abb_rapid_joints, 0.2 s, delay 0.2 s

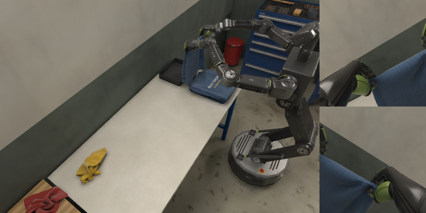R joints 105 21 -94 62 60 -48 56, 742 -88 379, 41 15 -90, 91 1 42, 6, tips 18 39 123, 21 60 126, 4 60 125, -13 55 121, -27 57 110. L joints 95 23 -75 65 48 -57 51, 741 117 381, 42 -14 -90, -91 -3 -42, 2, tips 14 -43 122, 21 -60 125, 4 -60 125, -13 -56 121, -27 -57 109. Torso joints 437. Base. Camera 59 1390 1294, 42 -54 -73, -82 -57 -6
T_ROB_R: MoveAbsJ [104.6,20.8,-94.1,62.4,60.3,-47.7,56.4], vmax, fine, tool0;
T_ROB_R: g_MoveTo 6.1;
T_ROB_R: Set_thumb [17.7,39.0,123.1];
T_ROB_R: Set_index [20.8,60.1,125.6];
T_ROB_R: Set_middle [4.0,60.0,125.0];
T_ROB_R: Set_ring [-12.7,54.5,121.2];
T_ROB_R: Set_little [-27.3,56.7,109.6];
T_ROB_L: MoveAbsJ [94.9,23.3,-74.7,65.0,48.3,-56.7,51.2], vmax, fine, tool0;
T_ROB_L: g_MoveTo 2.3;
T_ROB_L: Set_thumb [13.7,-42.7,121.9];
T_ROB_L: Set_index [20.9,-60.0,125.0];
T_ROB_L: Set_middle [3.8,-60.0,124.9];
T_ROB_L: Set_ring [-12.6,-55.5,121.4];
T_ROB_L: Set_little [-27.2,-57.4,109.3];
Set_torso [436.6];
Set_base [0.0,0.0,0.0];

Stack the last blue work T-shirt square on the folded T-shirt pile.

T_ROB_R: MoveAbsJ [102.8,23.2,-95.0,68.1,55.6,-47.5,61.8], vmax, fine, tool0;
T_ROB_R: g_MoveTo 0.0;
T_ROB_R: Set_thumb [16.5,51.9,118.1];
T_ROB_R: Set_index [20.6,50.9,122.0];
T_ROB_R: Set_middle [4.2,56.7,123.8];
T_ROB_R: Set_ring [-12.7,54.4,121.1];
T_ROB_R: Set_little [-27.2,56.6,109.6];
T_ROB_L: MoveAbsJ [92.9,25.9,-76.9,70.6,45.7,-56.2,56.1], vmax, fine, tool0;
T_ROB_L: g_MoveTo 0.0;
T_ROB_L: Set_thumb [16.6,-51.6,118.4];
T_ROB_L: Set_index [20.4,-51.3,122.0];
T_ROB_L: Set_middle [4.0,-56.7,123.5];
T_ROB_L: Set_ring [-12.6,-55.8,121.4];
T_ROB_L: Set_little [-27.2,-57.3,109.4];
